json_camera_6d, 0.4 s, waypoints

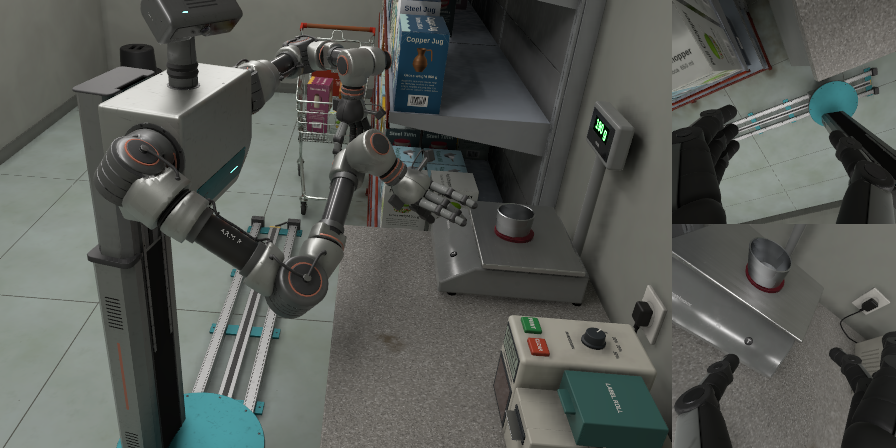R 241 -14 1429, 73 60 32, 40 0 -91, 105, tips 0 -63 145, 23 102 129, 0 61 147, -23 102 129. L 35 -206 1754, -5 87 49, -49 40 -77, 106, tips 0 63 145, 23 -61 146, 0 -60 146, -23 -61 146. Base. Camera 855, 5 -87 -49
{"right": {"position": [0.241, -0.014, 1.429], "rotation": [0.550, -0.798, 0.247, 0.405, -0.004, -0.915], "gripper": 0.105, "thumb": [0.000, -0.063, 0.145], "index": [0.023, 0.102, 0.129], "middle": [0.000, 0.061, 0.147], "ring": [-0.023, 0.102, 0.129]}, "left": {"position": [0.035, -0.206, 1.754], "rotation": [0.868, 0.280, -0.411, -0.494, 0.400, -0.772], "gripper": 0.106, "thumb": [0.000, 0.063, 0.145], "index": [0.023, -0.061, 0.146], "middle": [0.000, -0.060, 0.146], "ring": [-0.023, -0.061, 0.146]}, "base": [0.000, 0.000, 0.000]}

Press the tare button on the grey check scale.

{"right": {"position": [0.221, -0.038, 1.417], "rotation": [0.553, -0.795, 0.249, 0.404, -0.005, -0.915], "gripper": 0.105, "thumb": [0.000, -0.062, 0.145], "index": [0.023, 0.102, 0.130], "middle": [0.000, 0.060, 0.147], "ring": [-0.023, 0.102, 0.130]}, "left": {"position": [0.035, -0.206, 1.754], "rotation": [0.868, 0.280, -0.411, -0.494, 0.400, -0.772], "gripper": 0.106, "thumb": [0.000, 0.063, 0.145], "index": [0.023, -0.061, 0.146], "middle": [0.000, -0.061, 0.146], "ring": [-0.023, -0.061, 0.146]}, "base": [0.000, 0.000, 0.000]}
